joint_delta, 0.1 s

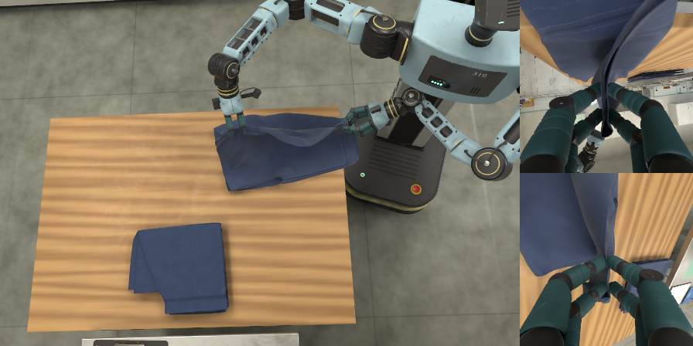R joints 108 114 -103 95 -76 74 127, 361 -578 1011, 43 22 -88, 75 46 48, 0, tips 18 -7 131, 19 8 133, -19 9 132, -19 -6 132. L joints 59 -11 -122 107 -15 -69 -4, 214 -253 902, 46 -78 -43, 88 46 11, 0, tips 19 6 131, 19 -8 133, -19 -9 132, -19 5 133. Torso joints 734. Base. Camera 875 -275 2420, -27 -13 -95, -29 95 -5

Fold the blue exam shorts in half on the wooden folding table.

R513550466483530468418500t500519490i500470482m500472483r500529482 L495490500489515501393500t500469479i500545462m500543465r500457462 B500500500
